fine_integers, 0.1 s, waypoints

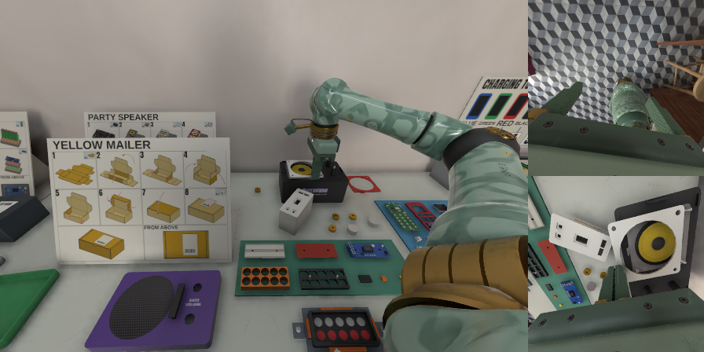R 426 -501 950, 1 0 -100, 74 -68 1, 1. L 238 479 958, 1 0 -100, 57 -82 1, 110. Base. Head -44 34. Camera 187 -61 1263, 60 -58 -56, -69 -72 0
42562,-50075,94973,28729,12601,98,120,23840,47921,95764,29931,9344,67,11000,0,0,0,-7664,5930

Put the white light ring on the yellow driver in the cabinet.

44055,-51560,94554,28684,12623,102,0,23889,47858,95789,29932,9344,62,11000,-47,0,3,-7554,5973
